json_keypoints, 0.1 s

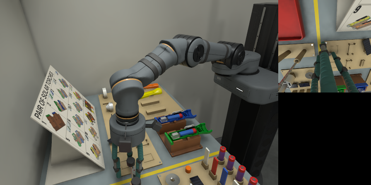R 702 242 825, 7 1 -100, 64 -77 4, 54. Base. Camera 768 640 1324, -25 -84 -48, -95 31 -6
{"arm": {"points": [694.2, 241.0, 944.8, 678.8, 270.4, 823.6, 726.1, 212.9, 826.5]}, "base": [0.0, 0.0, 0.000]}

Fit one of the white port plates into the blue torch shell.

{"arm": {"points": [694.1, 241.0, 946.3, 679.3, 269.7, 825.1, 725.5, 213.6, 828.0]}}
